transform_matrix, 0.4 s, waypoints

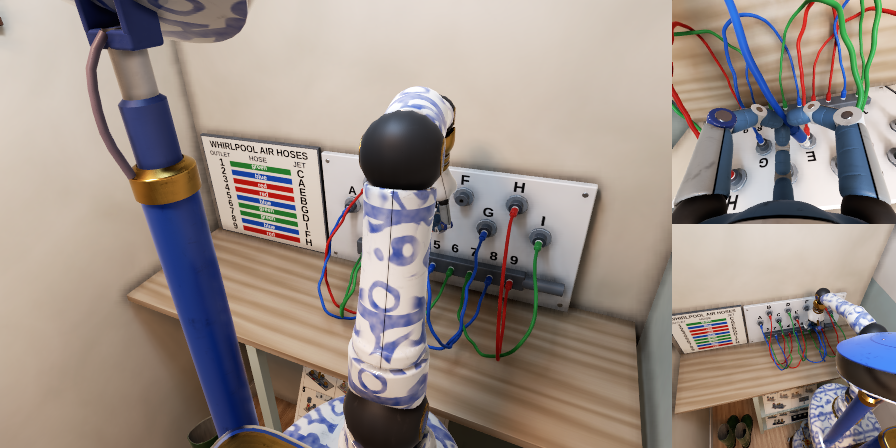R 492 87 1164, 13 3 -99, 62 78 10, 5, tips 0 -10 132, 12 5 133, -8 3 133. Base. Camera -292 -167 1655, 73 46 -50, 49 -87 -7
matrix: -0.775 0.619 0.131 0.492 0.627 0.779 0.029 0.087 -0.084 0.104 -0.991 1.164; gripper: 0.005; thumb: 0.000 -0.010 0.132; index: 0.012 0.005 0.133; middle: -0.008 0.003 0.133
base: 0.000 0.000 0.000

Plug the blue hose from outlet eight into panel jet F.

matrix: -0.605 0.782 0.153 0.560 0.791 0.611 0.003 0.064 -0.091 0.123 -0.988 1.152; gripper: 0.000; thumb: 0.000 0.000 0.125; index: -0.005 -0.003 0.121; middle: 0.007 -0.004 0.120
